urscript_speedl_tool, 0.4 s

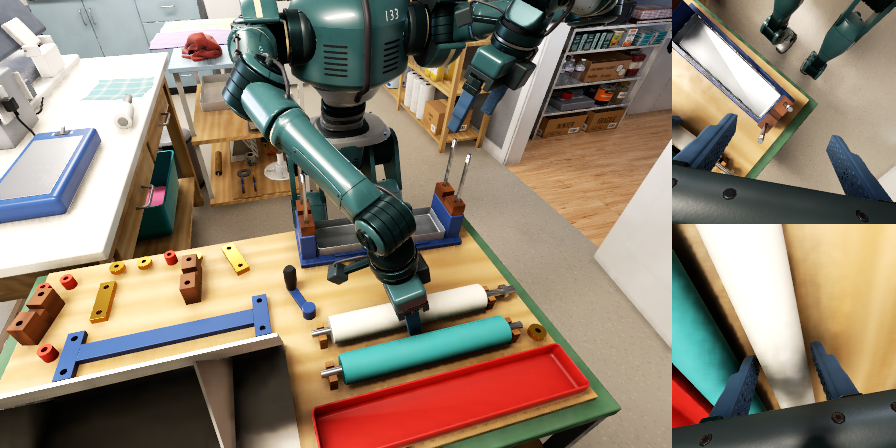R 113 505 356, 25 97 6, -25 1 97, 55. L 237 271 599, -18 97 19, 75 0 66, 94. Base. Camera 548, 0 66 75, 100 1 0

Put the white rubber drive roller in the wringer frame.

speedl(in_tool([-0.001, 0.000, -0.002, 0.00, 0.00, 0.00]), a=5) # right
rq_move(176) # right
speedl(in_tool([0.000, 0.000, 0.000, 0.00, 0.00, 0.00]), a=5) # left
rq_move(36) # left
set_base([0.000, 0.000, 0.000])
